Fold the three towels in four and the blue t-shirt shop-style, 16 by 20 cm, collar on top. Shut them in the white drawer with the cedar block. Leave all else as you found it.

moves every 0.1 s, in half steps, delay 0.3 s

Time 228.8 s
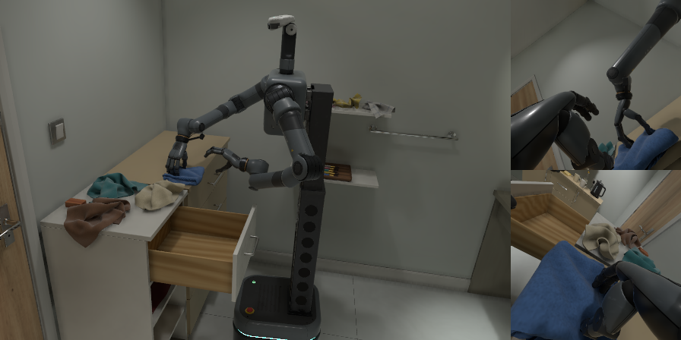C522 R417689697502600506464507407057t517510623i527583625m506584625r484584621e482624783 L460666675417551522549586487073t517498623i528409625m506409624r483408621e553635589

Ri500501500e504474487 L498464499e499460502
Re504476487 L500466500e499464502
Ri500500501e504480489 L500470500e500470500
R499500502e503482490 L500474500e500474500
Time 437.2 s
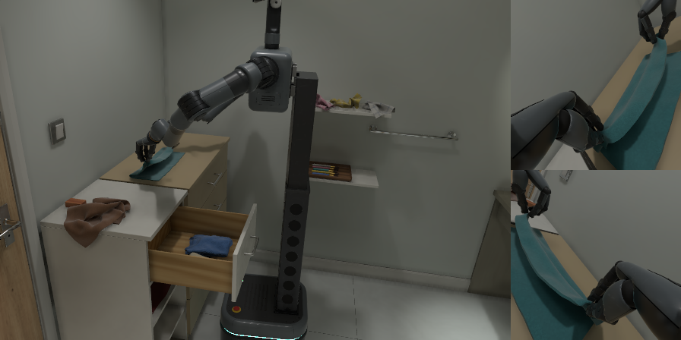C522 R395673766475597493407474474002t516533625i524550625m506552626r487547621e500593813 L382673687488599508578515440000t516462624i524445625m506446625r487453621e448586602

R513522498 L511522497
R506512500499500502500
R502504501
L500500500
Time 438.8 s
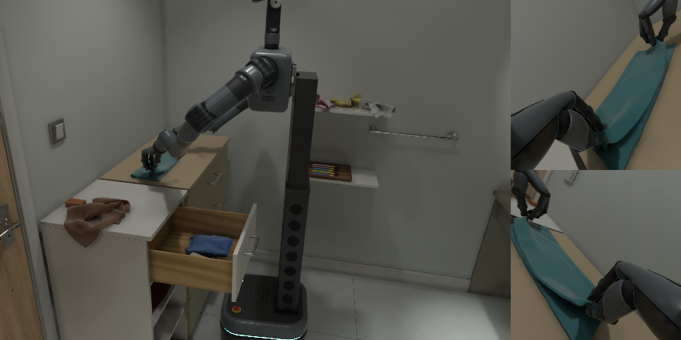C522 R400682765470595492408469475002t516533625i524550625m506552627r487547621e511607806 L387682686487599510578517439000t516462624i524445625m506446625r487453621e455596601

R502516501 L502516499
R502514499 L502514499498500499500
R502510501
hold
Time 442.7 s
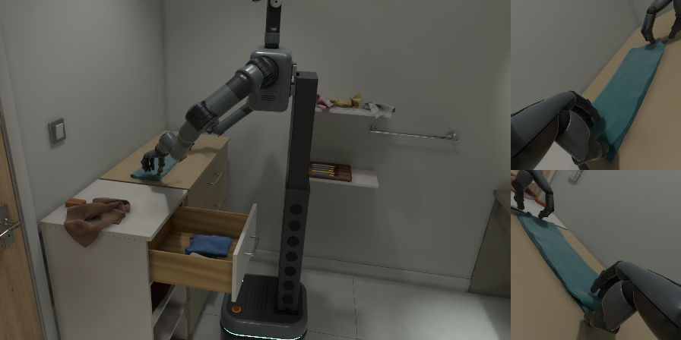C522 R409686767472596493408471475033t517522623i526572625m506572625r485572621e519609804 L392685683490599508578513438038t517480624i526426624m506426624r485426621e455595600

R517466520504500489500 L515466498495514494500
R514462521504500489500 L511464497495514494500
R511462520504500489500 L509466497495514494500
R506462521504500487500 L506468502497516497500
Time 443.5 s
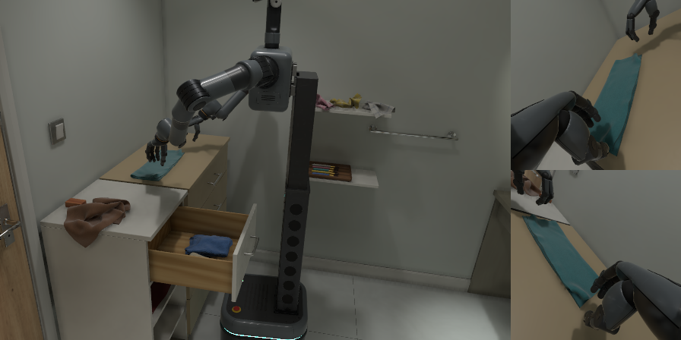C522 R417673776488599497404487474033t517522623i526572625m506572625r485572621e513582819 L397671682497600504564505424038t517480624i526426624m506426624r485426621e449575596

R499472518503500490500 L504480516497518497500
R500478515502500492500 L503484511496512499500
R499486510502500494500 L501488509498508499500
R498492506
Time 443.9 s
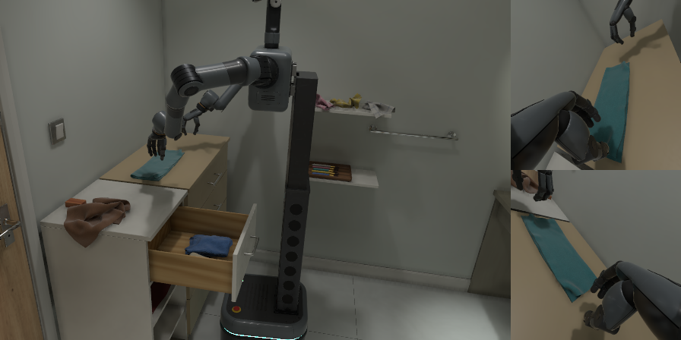C522 R417666780496600499404496474033t517522623i526572625m506572625r485572621e507569822 L397665685500600501552501414038t517480624i526426624m506426624r485426621e443563601

hold
hold
hold
R500494500 L497498510500506500500t500505500i500495501m500495500r500495500
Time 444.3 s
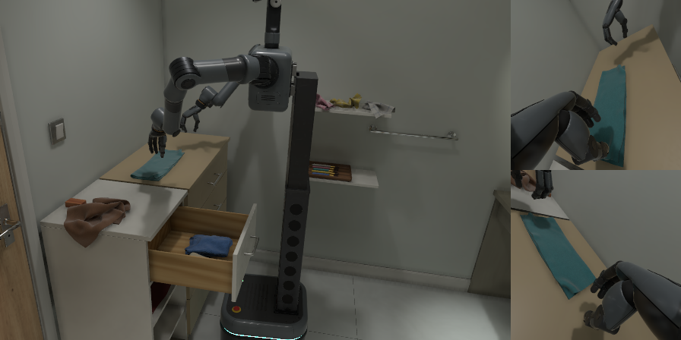C522 R417663783500600500404500474033t517522623i526572625m506572625r485572621e506563822 L398663687500600500547500412038t517480624i526426624m506426624r485426621e440558605

R499488502 L494496521500512500500t500510500i501490501m500490500r499490500
R500480506 L490492532500518500500
R501476509 L488490540500524500500
R501472509 L485488548500526500500m500498500
R501470511 L486488552500528500500
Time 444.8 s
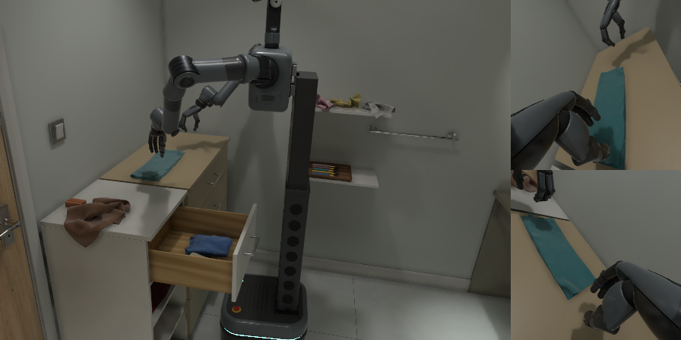C522 R417662782499600500404500474033t517522623i526572625m506572625r485572621e506562822 L397663689500600500543500410047t517485624i526422625m506422625r485421621e439557608

R501468511 L487488555499528502500
R503468509 L487490555499528502500
R503468509 L487490557500530500500
R501466509 L486490559500530500500
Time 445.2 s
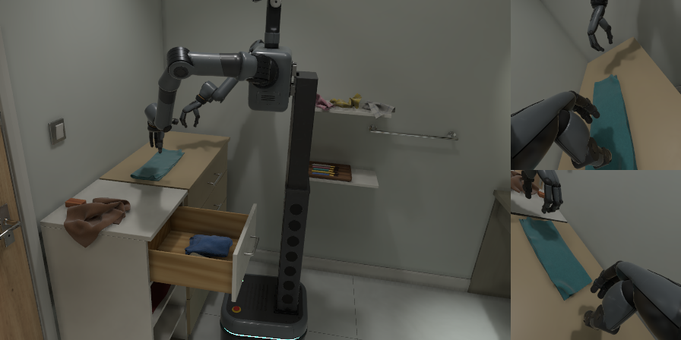C522 R417656785499600500404500474033t517522623i526572625m506572625r485572621e507556822 L394661699501600501525500403057t517490624i527417625m506416624r484416621e433551623

R501468511 L487492561500528500500e497518570
R503470511 L487492561500528500500e499534556
R503470509 L489494555500526500500e502538547
R502474507 L492494548500522500500e504538543
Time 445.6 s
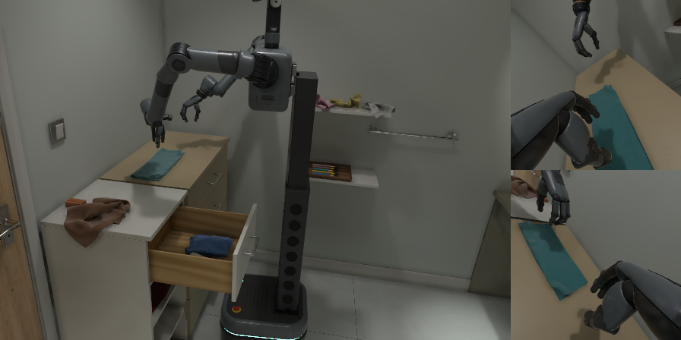C522 R417649787499600500404500474033t517522623i526572625m506572625r485572621e510550822 L391659711500600500502500400058t517490624i527416625m506416624r484416621e431549640

R501480504 L495496536500516500500e505532533
R501486502 L496496526500510500500e506522523
L498500512
R500498500
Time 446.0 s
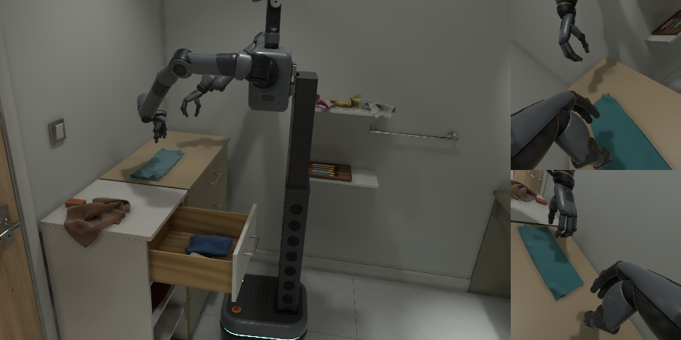C522 R418643789500600500404500474033t517522623i526572625m506572625r485572621e512546821 L388658722500600500485500401058t517490624i527416625m506416624r484416621e432557652

hold
hold
L500500500
R500508500e498506499 L500506500e500508500
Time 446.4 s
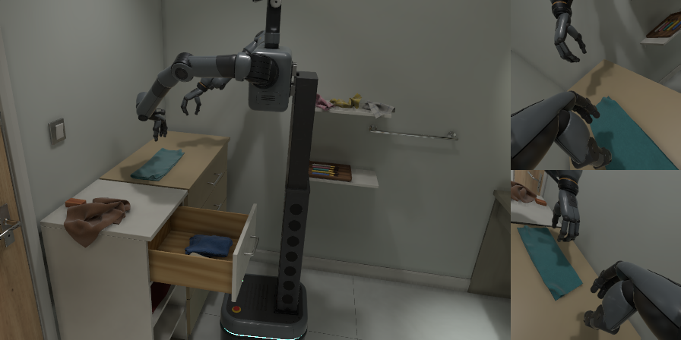C522 R418641790500600500404500474033t517522623i526572625m506572625r485572621e513544821 L388657727501600500478500402058t517490624i527416625m506416624r484416621e432560655

R502522501e498520499 L500520500500502500500e500522500
R500536500e500534500 L500536500e500536500
R500548500e500546500 L500548500e500548500
R500554500e498552501 L500556500e500554500
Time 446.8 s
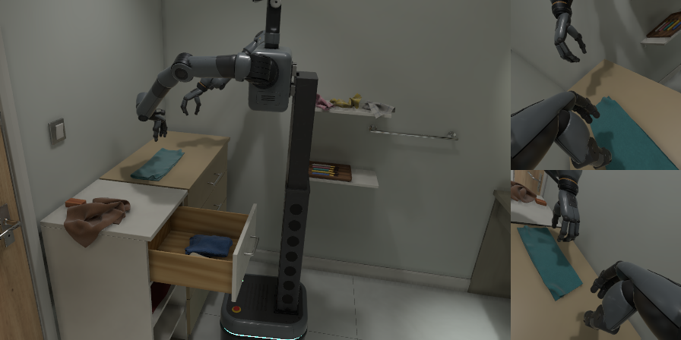C522 R418642789500600500404500473033t517522623i526572625m506572625r485572621e513545821 L388658727500600500478500402058t517490624i527416625m506416624r484416621e432561655

R500552500e498548501 L500552500e500552500
R500544500e498544499 L500546500e500544500
R501542498e500544500 L500542500e500542500
R501544498e500544500 L501542498e501542498
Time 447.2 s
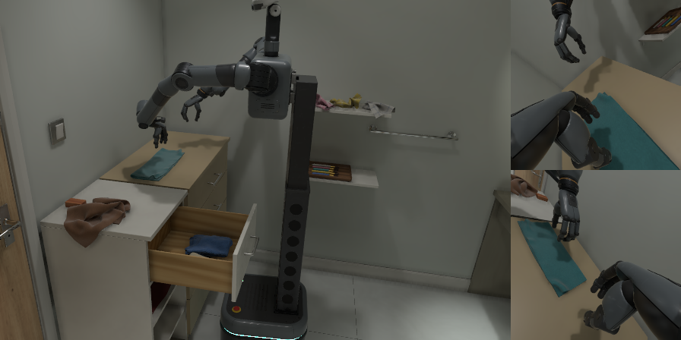C522 R418650789500600500404500473033t517522623i526572625m506572625r485572621e512554821 L388666727501600500477500403058t517490624i527416625m506416624r484416621e432571655

R501544498e500544500 L500542500e499542498
R500540500e502542501 L500540500e499540498
R500530500e506536500 L500532500e499532498
R502516501e504522499 L500516500
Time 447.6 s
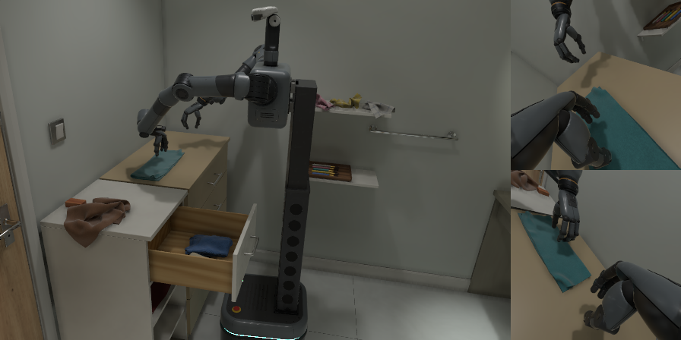C522 R418662789500600500404500474033t517522623i526572625m506572625r485572621e512564821 L388678727500600500477500403058t517490624i527416625m506416624r484416621e432581655

hold
hold
hold
hold
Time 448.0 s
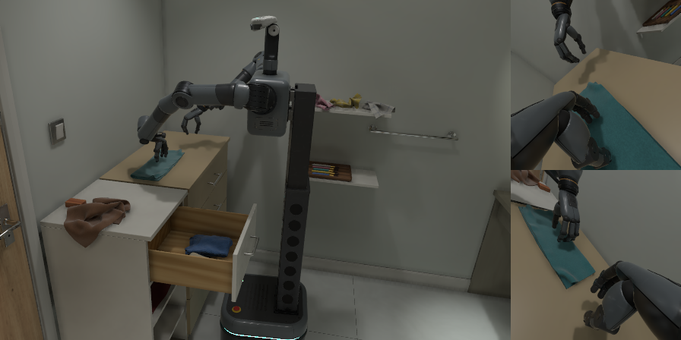C522 R418669789500600500404500473033t517522623i526572625m506572625r485572621e513572821 L388685727501600500477500403058t517490624i527416625m506416624r484416621e432588655

R498500499
L500506500
L502510499
L502512499502500501500e501514490
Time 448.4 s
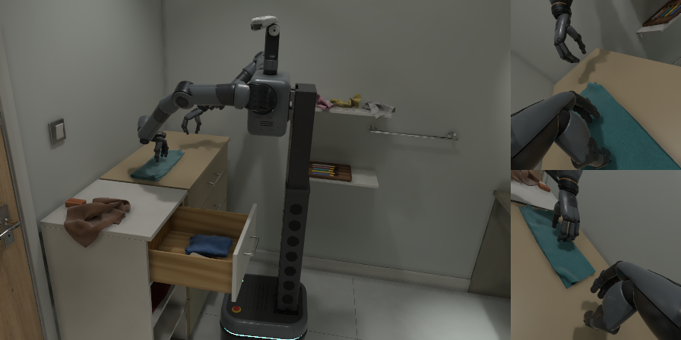C522 R418668789500600500404500473033t517522623i526572625m506572625r485572621e513571821 L388685727500600500477500403058t517490624i527416625m506416624r484416621e432588655

L501512498e502516488
L501512498e502514492
R500500500 L502510501e502516492
L504512501500498500500e500518492
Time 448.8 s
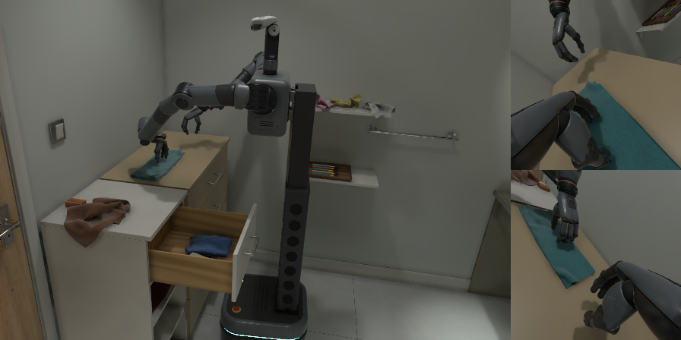C522 R418668789500600500404500473033t517522623i526572625m506572625r485572621e513572821 L388686727500600500477500403058t517490624i527416625m506416624r484416621e432590654

L500510500
L501506498
hold
L500500500
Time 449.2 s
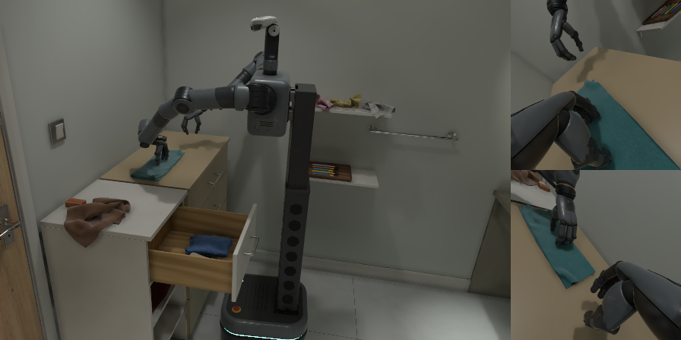C522 R418668789500600500404500473033t517522623i526572625m506572625r485572621e513572821 L388689727500600501478501402058t517490624i527416625m506416624r484416621e432593653

hold
hold
L502504501
L502508501
L500510500
